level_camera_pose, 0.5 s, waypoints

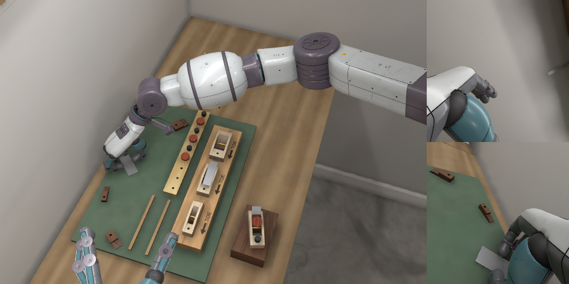R -249 1118 719, -1 100 1, -87 0 -49, 13, tips 24 34 134, 26 79 136, 9 56 79. L -137 702 299, 5 -17 98, 100 -1 -5, 119, tips 22 14 152, 30 -130 154, 6 -130 154. Base. Camera 1130, 1 81 58, 100 -1 0
R438779430499600501413500451013t500500500i500500500m500500500 L466676325505483598600499495119t500500500i500500500m500500500 B500500500

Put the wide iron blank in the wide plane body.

R442780421499600500413500451000t501508497i502491497
